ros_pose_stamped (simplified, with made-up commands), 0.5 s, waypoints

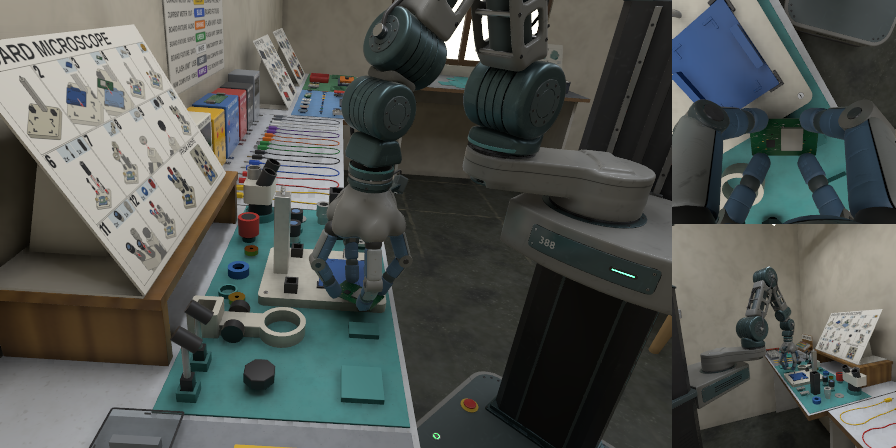R 428 -174 838, 1 0 -100, 53 85 0, 49, tips 0 -34 158, 34 0 158, 0 34 158, -34 0 158. Base. Camera 868 204 1215, -64 -63 -43, -72 69 7
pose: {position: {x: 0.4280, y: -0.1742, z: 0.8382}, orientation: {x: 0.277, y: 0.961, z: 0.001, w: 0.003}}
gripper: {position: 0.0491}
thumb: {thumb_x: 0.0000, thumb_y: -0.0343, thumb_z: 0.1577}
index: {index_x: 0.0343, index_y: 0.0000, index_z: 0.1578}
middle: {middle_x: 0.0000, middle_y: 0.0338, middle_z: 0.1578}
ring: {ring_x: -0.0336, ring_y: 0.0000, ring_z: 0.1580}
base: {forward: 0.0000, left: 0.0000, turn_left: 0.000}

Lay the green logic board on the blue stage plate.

pose: {position: {x: 0.4011, y: -0.2148, z: 0.8419}, orientation: {x: 0.528, y: 0.849, z: 0.002, w: 0.001}}
gripper: {position: 0.0343}
thumb: {thumb_x: 0.0000, thumb_y: -0.0273, thumb_z: 0.1554}
index: {index_x: 0.0256, index_y: 0.0000, index_z: 0.1552}
middle: {middle_x: 0.0000, middle_y: 0.0239, middle_z: 0.1545}
ring: {ring_x: -0.0237, ring_y: 0.0000, ring_z: 0.1547}
